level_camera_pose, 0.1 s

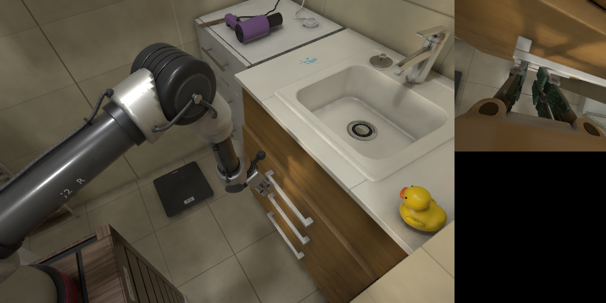R 46 838 517, 41 91 11, 47 -11 -88, 20. Camera 916, -8 77 64, 99 11 0
R511709379541591511547489412020

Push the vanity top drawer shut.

R514709381542590511547489412020
